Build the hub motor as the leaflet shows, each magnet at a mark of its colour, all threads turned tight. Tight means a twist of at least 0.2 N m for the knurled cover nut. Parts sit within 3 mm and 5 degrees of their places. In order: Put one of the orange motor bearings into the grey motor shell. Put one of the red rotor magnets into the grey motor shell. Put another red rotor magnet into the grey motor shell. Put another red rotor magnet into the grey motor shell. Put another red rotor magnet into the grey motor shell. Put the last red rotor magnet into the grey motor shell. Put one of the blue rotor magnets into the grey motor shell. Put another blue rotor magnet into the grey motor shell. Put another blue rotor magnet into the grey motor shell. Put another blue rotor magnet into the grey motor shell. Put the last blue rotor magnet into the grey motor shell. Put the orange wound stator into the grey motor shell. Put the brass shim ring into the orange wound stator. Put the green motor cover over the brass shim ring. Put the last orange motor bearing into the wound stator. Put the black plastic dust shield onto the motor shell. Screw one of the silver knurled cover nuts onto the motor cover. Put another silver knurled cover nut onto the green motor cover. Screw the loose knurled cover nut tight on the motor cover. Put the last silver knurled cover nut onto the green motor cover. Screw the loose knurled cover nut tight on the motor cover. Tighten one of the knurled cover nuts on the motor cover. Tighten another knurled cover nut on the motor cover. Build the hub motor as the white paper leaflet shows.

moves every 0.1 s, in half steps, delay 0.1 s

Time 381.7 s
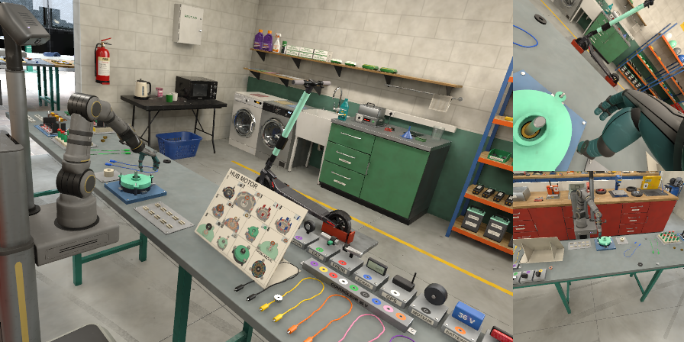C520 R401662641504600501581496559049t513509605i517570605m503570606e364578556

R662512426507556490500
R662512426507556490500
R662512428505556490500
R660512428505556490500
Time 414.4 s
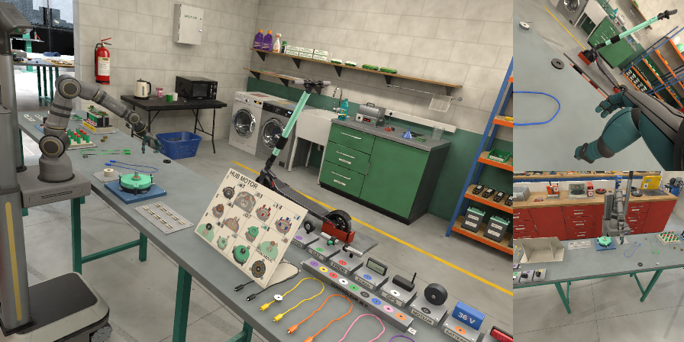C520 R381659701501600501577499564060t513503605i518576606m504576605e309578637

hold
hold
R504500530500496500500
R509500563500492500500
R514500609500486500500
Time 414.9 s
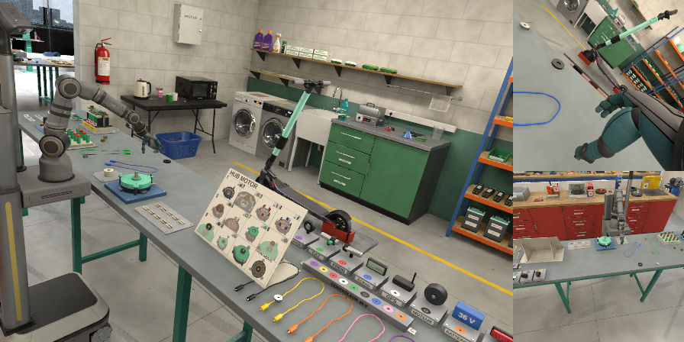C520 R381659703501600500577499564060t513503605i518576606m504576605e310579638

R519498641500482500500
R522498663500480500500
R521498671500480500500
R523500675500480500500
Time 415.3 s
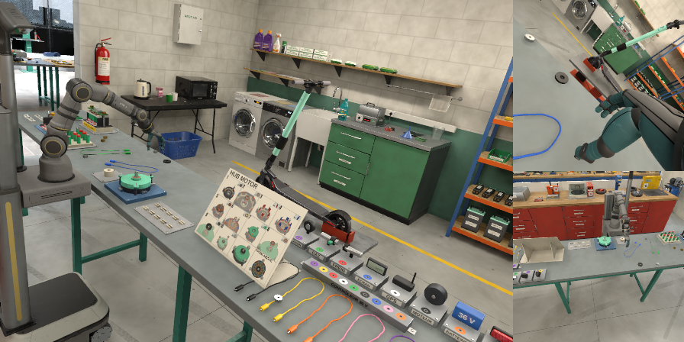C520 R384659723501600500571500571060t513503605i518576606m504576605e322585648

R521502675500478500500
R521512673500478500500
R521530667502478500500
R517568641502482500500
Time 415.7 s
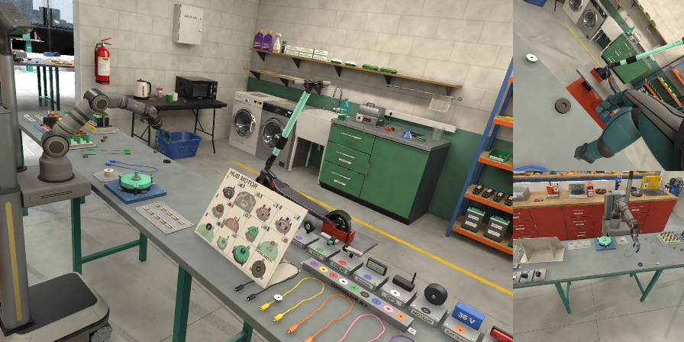C520 R387660749500600499562501578060t513503605i518576606m504576605e333600664

R515604607502486500500
R509616565
R504606534
R501572512
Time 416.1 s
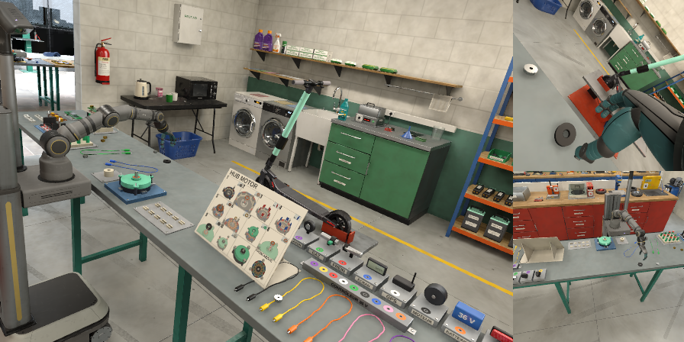C520 R389673765499600499557501582060t513503605i518576606m504576605e336619676

hold
hold
hold
R502500500
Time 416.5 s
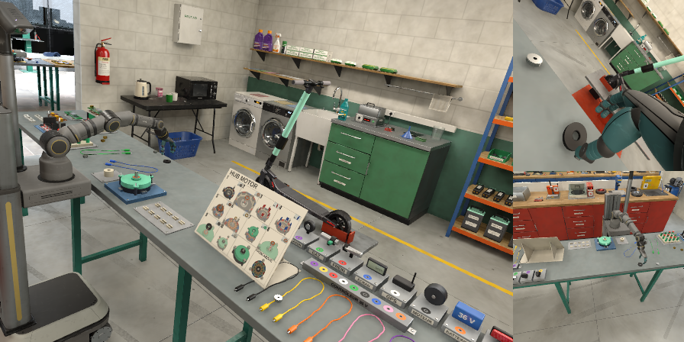C520 R389680766500600500556500583060t513503605i518576606m504576605e337620677

hold
hold
hold
R500518498
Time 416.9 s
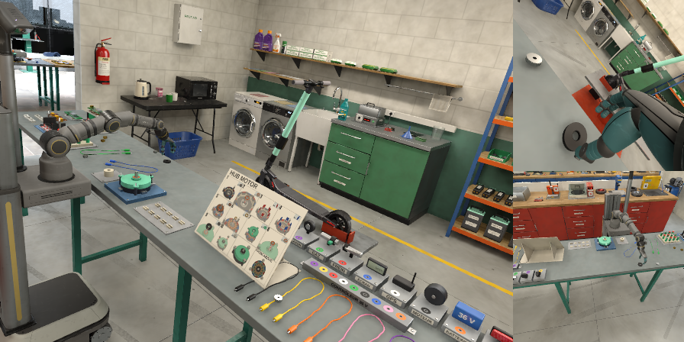C520 R389680767500600500556500583060t513503605i518576606m504576605e337621677

R502536498
R502554496
R502560498
R502554498
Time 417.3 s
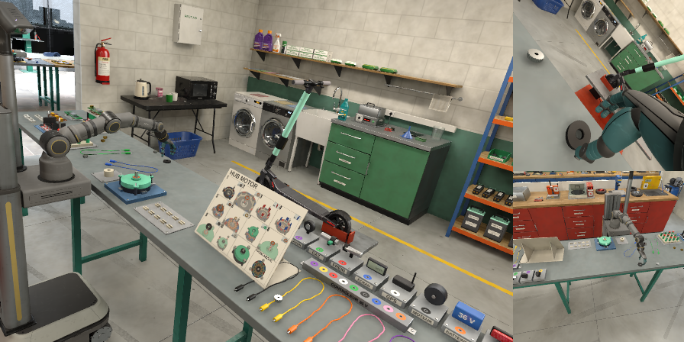C520 R389685766500600500556500583060t513503605i518576606m504576605e337623677

R500546498
R500530498
hold
hold
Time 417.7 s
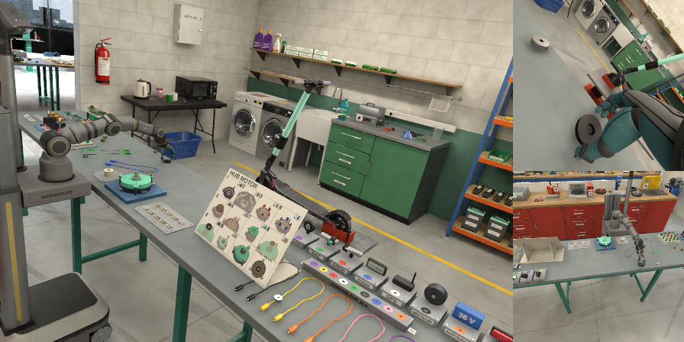C520 R389692766500600500556500583060t513503605i518576606m504576605e338626678

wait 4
Rm500500501
R500498498
hold
hold
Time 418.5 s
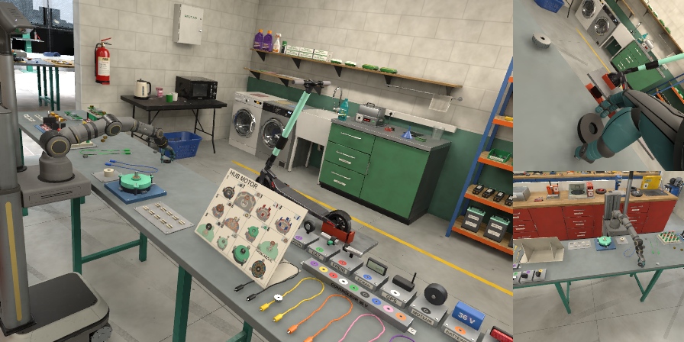C520 R389693766500600500556500583060t513503605i518576606m504576606e338625678

hold
Rt500501500i500498500m500498500
Rt500503500i500496500m500495500
hold
Rt500503500i500496500m500495500
Rt500503500i500496500m500495500
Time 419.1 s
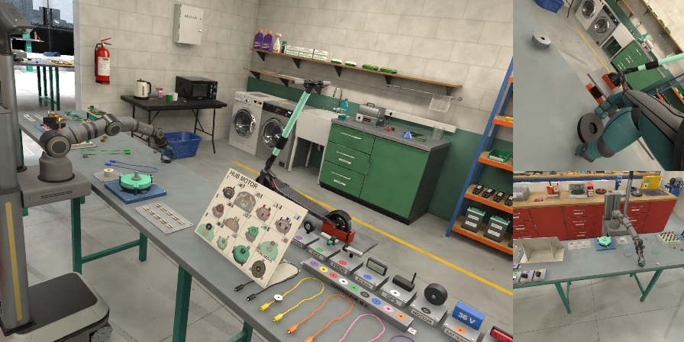C520 R389693766500600500556500583054t513505605i518572606m504571606e338625678

Rt500503500i500496500m500495500
Rt500503500i500496500m500494500
Rt500503500i500495500m500494500
Rt500503500i500495500m500494500
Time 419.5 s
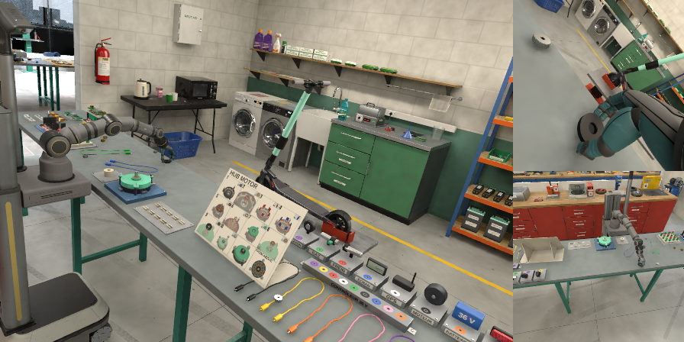C520 R389693766500600500556500583045t513509605i518566606m504565606e338625678

Rt500504500i500495500m500494500
Rt500499500i500497500m500500499
Rt500505499i500497499m500498499
Rt500511499i500494499m500497499
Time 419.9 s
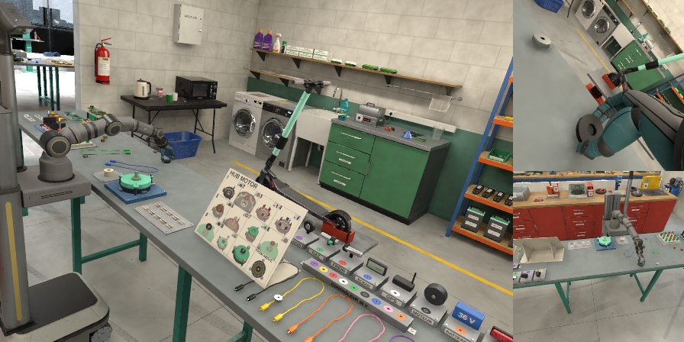C520 R389693766500600500556500583043t513508605i518563606m504563605e338625678

Rt501516498i500492498m500495499
Rt501514499
Rt501515498i500490498m500493498
hold
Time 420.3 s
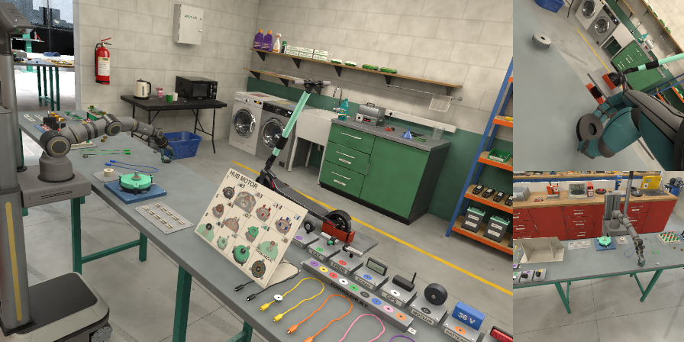C520 R389693766500600500556500583040t513510605i518563605m503563605e338625678

R500494500m500494499
R500488500t500513499i499492499m500495499
R500466500t500510499i499493499m500496499
R500440498
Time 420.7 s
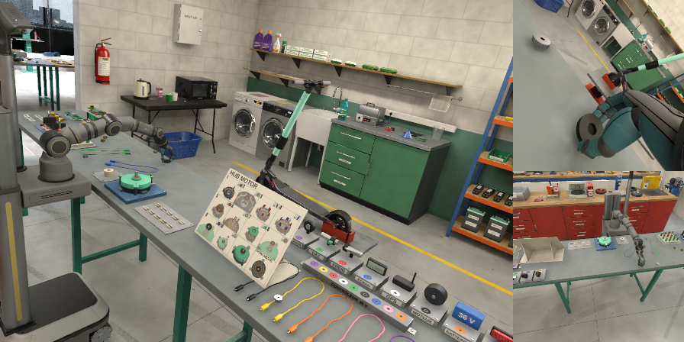C520 R389691766500600500556500583041t513510605i518563605m503563605e338625678

R500410498
R500390496t500511499
R498378496
R498372494
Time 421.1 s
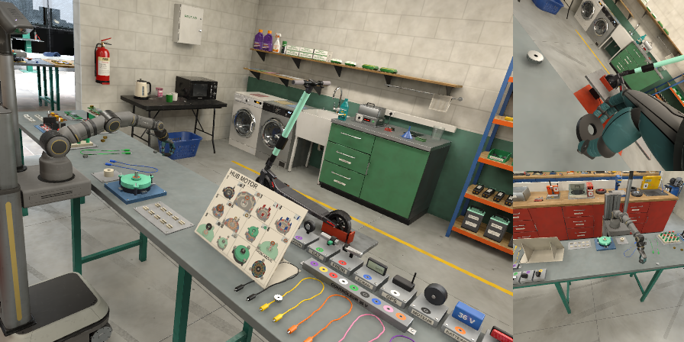C520 R389677766500600500556500583041t513509605i518563605m503562605e336619676

R499374480500504500500
R500382460500506500500
R500408422500512500500
R502434384500518500500e481382405
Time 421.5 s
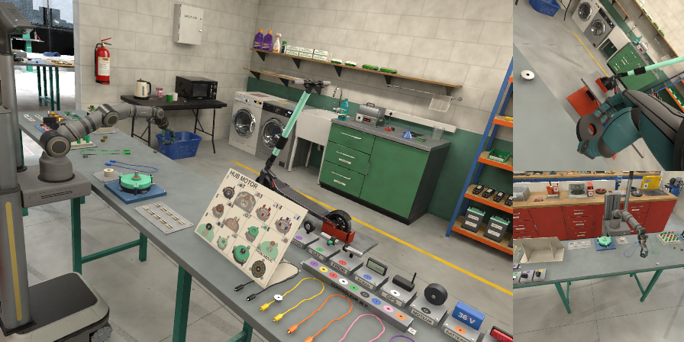C520 R389660762500600500558500581041t513509605i518563605m503562605e335609672

R504464354500522500500
R502482338498524500500t500513499i500492499m501495499
R503494332498526500500t500514498
R503500330498526500500t500515498i500491498
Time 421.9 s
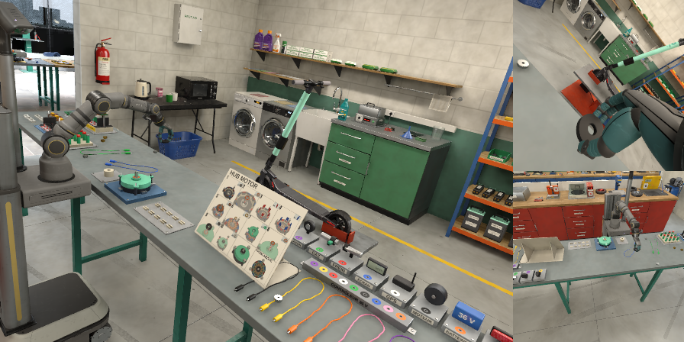C520 R389655740501600500567499574041t513510604i518563605m504562605e329592655

R503500330498526502500m500494499
R503502330500526502500t501515498
R503500332500526502500
R504502338498526500500
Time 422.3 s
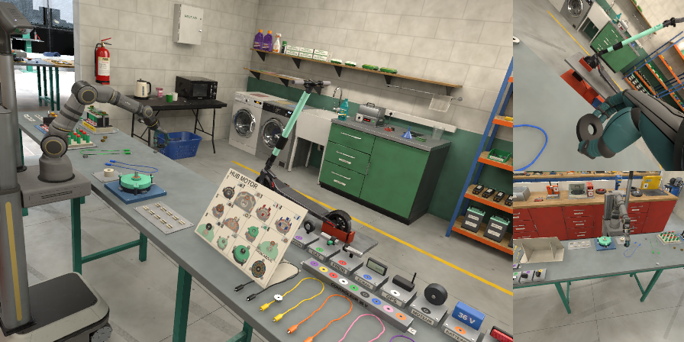C520 R390655714501600501577499564040t513510604i518563605m503562606e319582643

R503500360498522500500
R504500388498518500500
R502500428
Rt501513499i499492499m500495499
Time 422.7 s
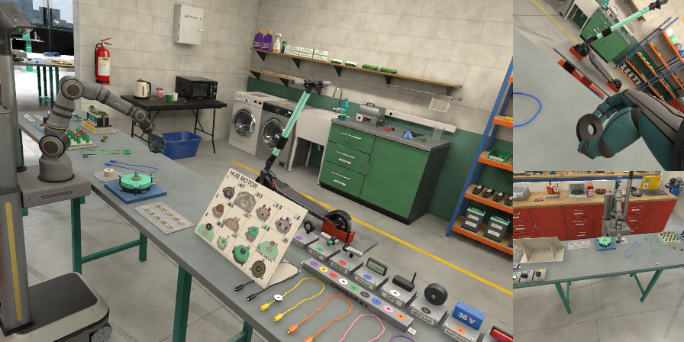C520 R390655695501600500583499556040t513510604i518563605m503562606e310579637

Rt501510499i499494499m500496499
Rt501511499
R502500498
Ri500493499
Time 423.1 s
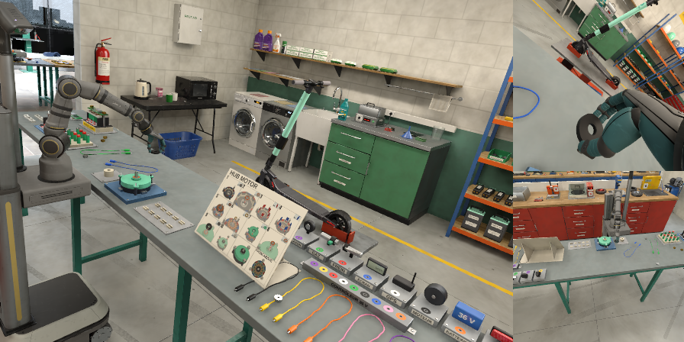C520 R390655693501600500583499555041t513510604i517563605m503562606e310578636

hold
B499499500
B493496500
B481490499
B466483498
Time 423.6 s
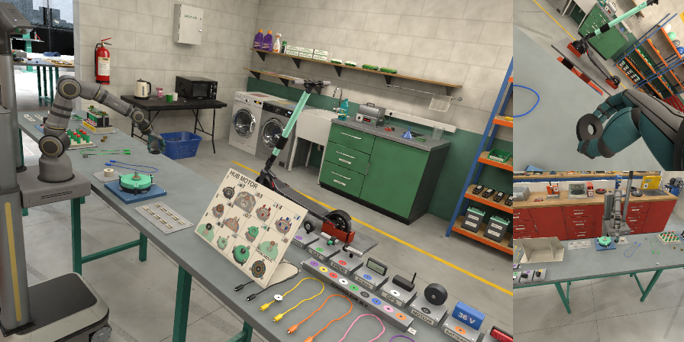C520 R390655691501600499583500555041t513510604i518563605m503562606e309578633

B454476498
B447472498
B445471498
B448473498
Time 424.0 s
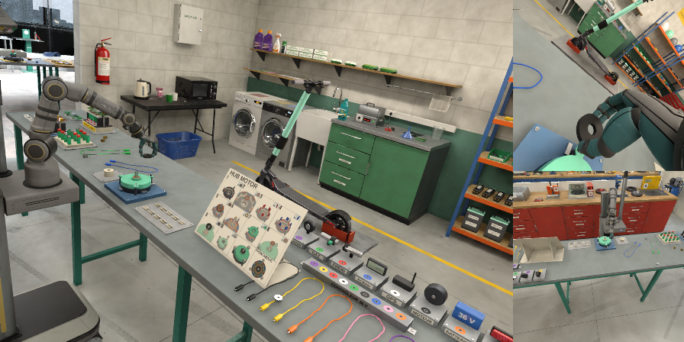C520 R384655668501600500584499555041t513510604i518563605m503562606e303578611

B454476498
B465481499
B478488499
hold
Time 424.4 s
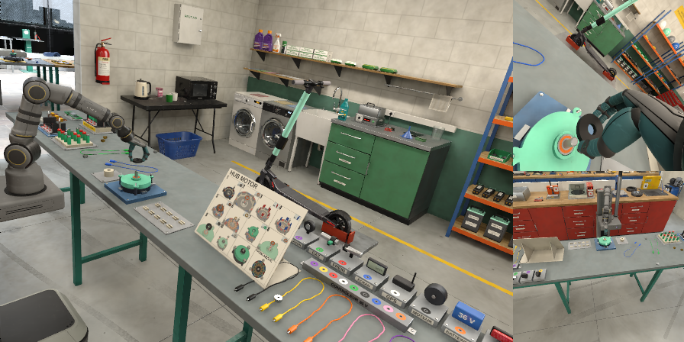C520 R380655651501600500584499554041t513510604i518563605m503562606e299578595

hold
hold
hold
hold
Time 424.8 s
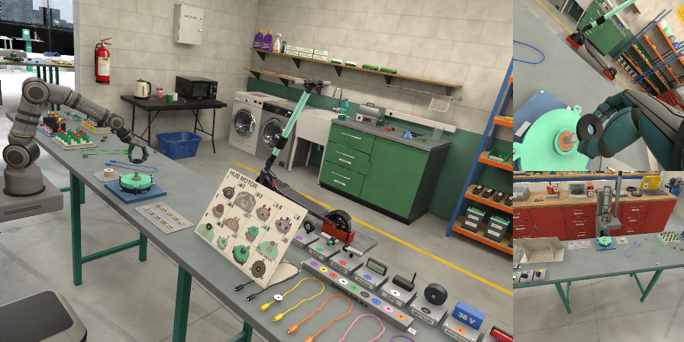C520 R380655651501600500584499554041t513510604i518563605m503562606e299578595

hold
hold
R500522500
R500542498
R500560498
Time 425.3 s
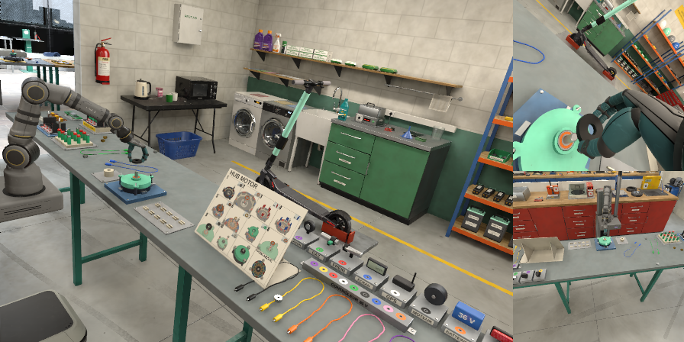C520 R380656651501600500584499554041t513510604i518563605m503562606e300579595

R500560498500500502500
R500550498
R500538498
R500530500
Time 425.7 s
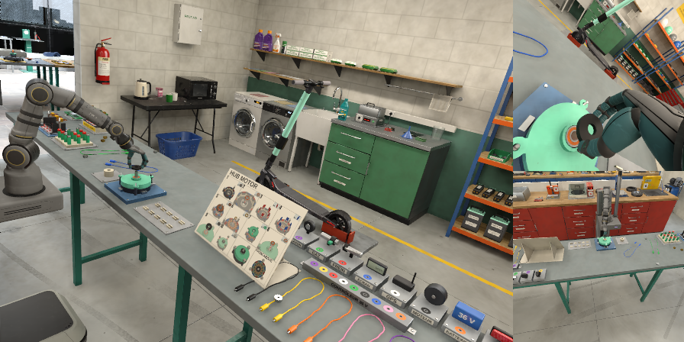C520 R380665651500600500584500554041t513510604i518563605m503562606e303580596

R502528500
R502532500t499511499
R500536500
R500534500
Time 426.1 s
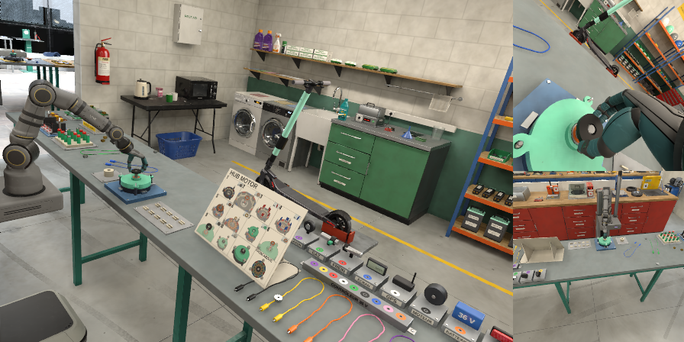C520 R380669651500600500584500554041t513510604i518563605m503562606e305580597

R500528500
R500520500
hold
hold
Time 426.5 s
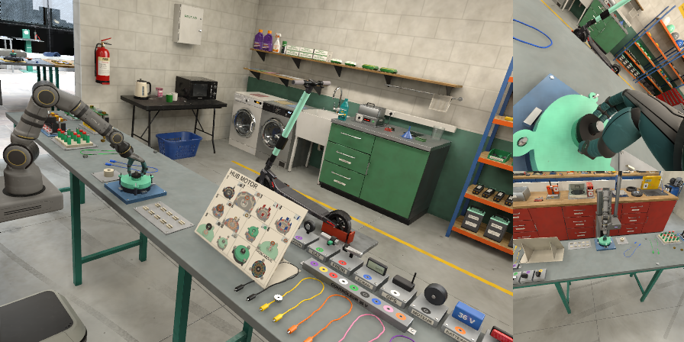C520 R380673651500600500584500554041t512510604i518563605m503563606e307581598

hold
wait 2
Rt502511499i499493499
hold
R502500500
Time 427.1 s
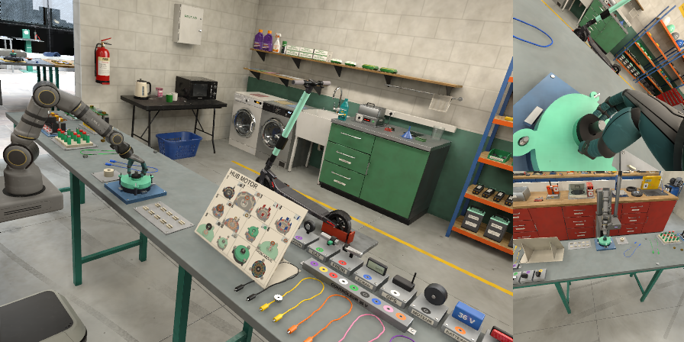C520 R380674651500600500584500554041t512510604i517563605m503563606e307581598

hold
hold
Rt500508499i500495499m501496499
Rt500503500i500498500m500499500
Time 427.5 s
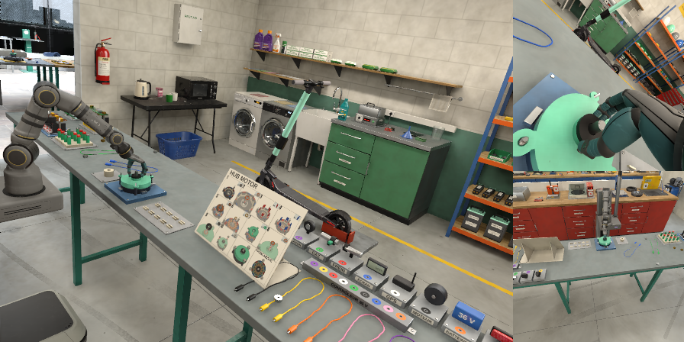C520 R380674651500600500584500554041t513510604i517563605m503563606e307581598

Rt500499500i500501500m500501500
Rt500499500i500502500m500502500
Rt500498500i500502500m500502500
Rt500498500i500502500m500503500
